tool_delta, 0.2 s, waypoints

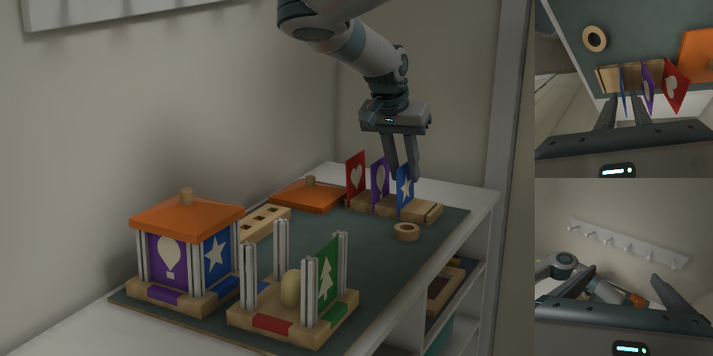R 235 -46 1245, -85 50 18, 20 0 98, 128. L 275 484 1369, 25 92 29, -85 7 52, 30. Camera 577, 0 34 94, 100 1 0

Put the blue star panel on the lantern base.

R500500500500500500500 L500500500499500501470
